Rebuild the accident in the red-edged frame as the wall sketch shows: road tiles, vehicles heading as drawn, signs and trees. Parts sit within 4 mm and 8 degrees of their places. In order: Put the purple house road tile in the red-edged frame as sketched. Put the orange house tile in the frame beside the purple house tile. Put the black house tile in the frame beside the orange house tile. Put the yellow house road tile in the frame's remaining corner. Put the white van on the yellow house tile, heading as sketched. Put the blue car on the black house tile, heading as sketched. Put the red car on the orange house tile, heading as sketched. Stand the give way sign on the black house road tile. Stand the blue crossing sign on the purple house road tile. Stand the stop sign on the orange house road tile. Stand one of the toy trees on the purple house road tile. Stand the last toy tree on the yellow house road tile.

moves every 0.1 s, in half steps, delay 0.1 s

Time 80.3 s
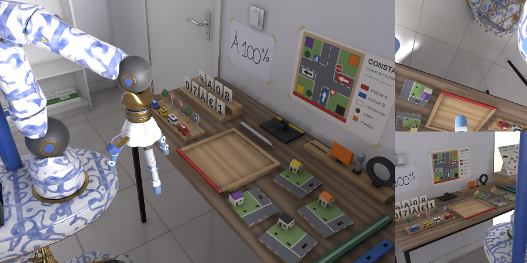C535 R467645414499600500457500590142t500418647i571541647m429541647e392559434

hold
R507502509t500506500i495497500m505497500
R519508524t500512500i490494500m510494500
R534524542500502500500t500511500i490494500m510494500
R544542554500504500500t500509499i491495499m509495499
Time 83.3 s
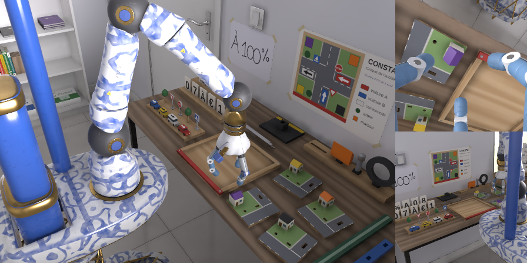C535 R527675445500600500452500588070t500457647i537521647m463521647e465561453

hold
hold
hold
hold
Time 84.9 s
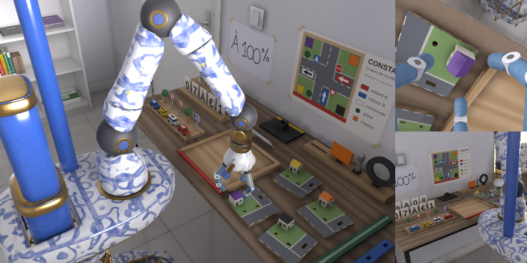C535 R530690445500600500452500588070t500457647i537521647m463521647e479566458

R500518500t500506500i495498500m505498500
R500536500500502500500t500511500i490495500m510495500
R500544500t500512500i489494500m511494500
R500540500t500513500i489494500m511494500
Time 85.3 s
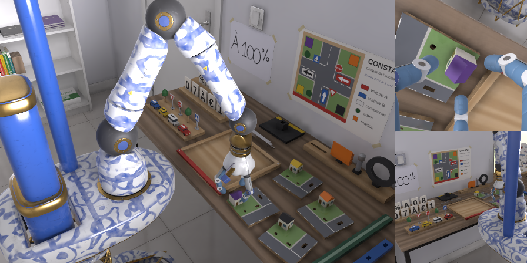C535 R530696445500600500453500588052t500466647i530517647m470517647e484568459

R500530500t500513500i489494500m511494500
R500520500t500513500i489494500m511494500
R500510500t500512500i489494500m511494500
R500504500t500504498i494497497m506497497
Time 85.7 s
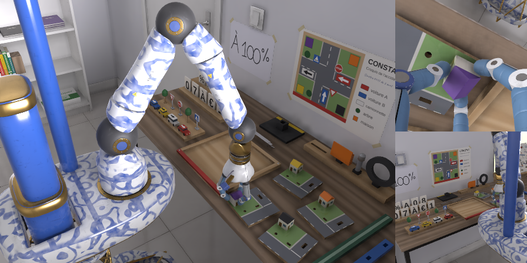C535 R530701445500600500453500588031t500479648i522512648m478512648e487570459

Rt500510493i483492490m517491490
Rt500518489i474486483m526486483
Rt500519489i473486483m528486483
R500496500t500518491m527488484
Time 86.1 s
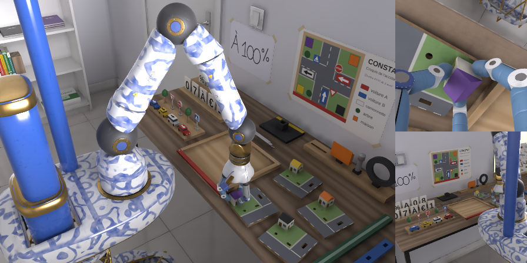C535 R530701445500600500453500588027t500482645i521510646m479510646e488570459

R500492500t500516492i474489485
R500486500m528489484
R500484500
hold
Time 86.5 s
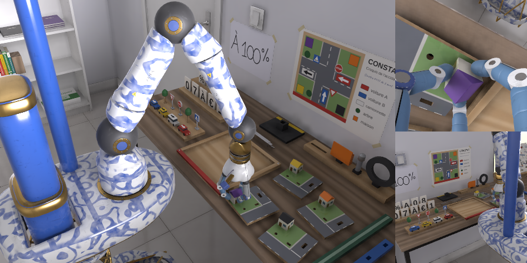C535 R530699445500600500453500588027t500482645i521510646m479510646e486569458

R500496500
Rt500515492i473490485m528490484
hold
R501496503
R501484516500508500500
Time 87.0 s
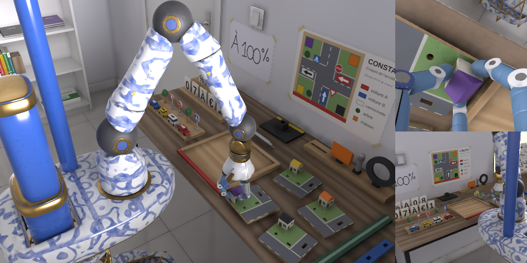C535 R530699445500600500453500588027t500482645i521510646m479510646e485569459

R501472536500520500500
R504470566501534498500i472490485m529491484
R504474593501546498500e468496549
R506480609500552500500e472502560
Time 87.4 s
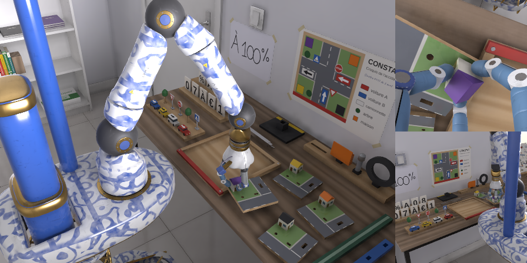C535 R531693458501600500474500597027t500482645i521510646m479510646e479567465

R504484613502554501500e476508559
R507490612503556499500t500514493i472491484e480512557
R506492614501556498500
R504494613500554500500
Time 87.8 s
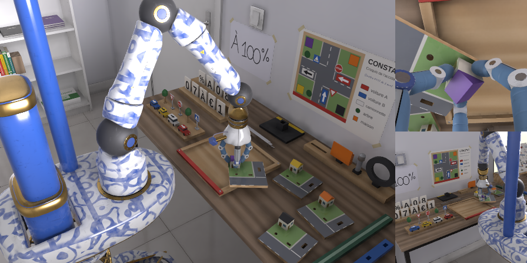C535 R532691481501600500513500599027t500482645i521511646m479511646e475570478

R504496613502554501500
R507498612503556499500t500513494m529491483
R505500611501554498500
R505502611501554498500
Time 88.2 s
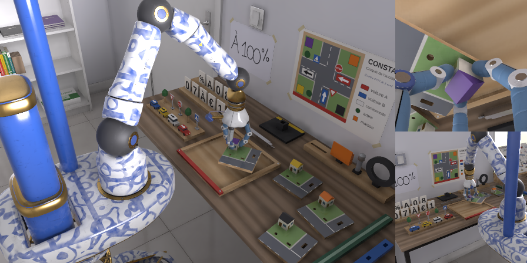C535 R533690505501600499550500586027t500483645i521511646m479511646e471576491

R506506609503554499500e483546567
R506508605503552499500
R505512596501546498500t500512494i471491484m530491483
R503520568500534500500
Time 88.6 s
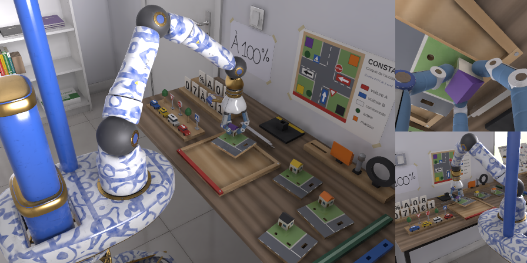C535 R534692527501600498578500562027t500483645i521511646m479511646e468586505

R502524537500522500500
R502516514503512499500
hold
Rt500511495i471492485m530492484
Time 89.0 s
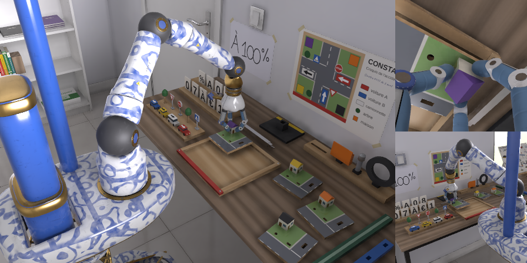C535 R535695532501600499584500553027t500483645i521511646m479511646e469590508

hold
hold
hold
R501500498
R502504496
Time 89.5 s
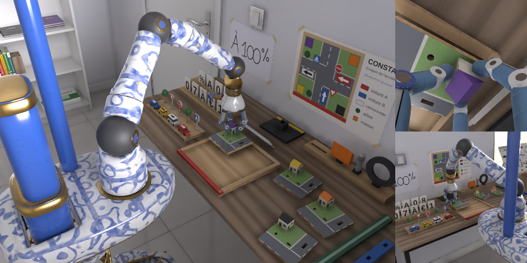C535 R535695532501600499584499554027t500482645i521511646m479511646e469590508

R503506495499502502500t500510495i470493484m530492483
R502506496
R501506498
R500508500t500509496
